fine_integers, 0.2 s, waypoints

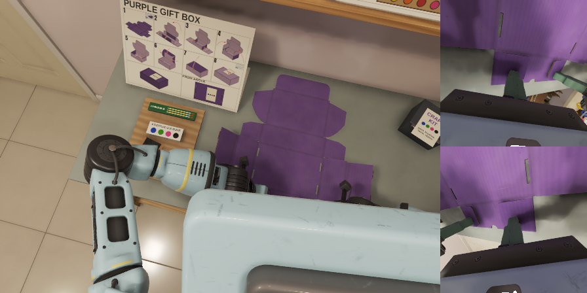R 391 -77 21, 4 42 -91, 5 -91 -41, 0. L 388 70 21, 6 -42 -91, 1 -91 42, 0. Base. Camera 214 151 977, 31 8 -95, 27 -96 0
39147,-7733,2122,-27120,-529,-634,0,38782,7024,2138,27087,366,750,0,0,0,0

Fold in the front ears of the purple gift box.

39068,-7593,1746,-27086,-538,-592,0,38757,6814,1805,27040,362,710,0,7,2,0
